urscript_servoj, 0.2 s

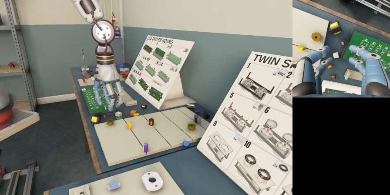R joints 56 21 131 1 28 -122, 524 -333 57, 1 1 -100, 43 90 1, 48, tips 18 -36 147, 18 28 147, -18 29 147, -18 -29 147. Torso joints 361. Base. Camera -45 -692 339, 87 32 -37, 35 -94 0
servoj([0.9820, 0.3715, 2.2810, 0.0188, 0.4923, -2.1256])
rq_move(157)
set_thumb([0.018, -0.036, 0.147])
set_index([0.018, 0.028, 0.147])
set_middle([-0.018, 0.029, 0.147])
set_ring([-0.018, -0.029, 0.147])
set_torso([0.361])
set_base([0.000, 0.000, 0.0000])

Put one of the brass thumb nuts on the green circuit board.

servoj([1.0611, 0.3838, 2.2578, -0.0056, 0.4988, -1.8952])
rq_move(170)
set_thumb([0.018, -0.033, 0.147])
set_index([0.018, 0.026, 0.147])
set_middle([-0.018, 0.027, 0.147])
set_ring([-0.018, -0.028, 0.147])
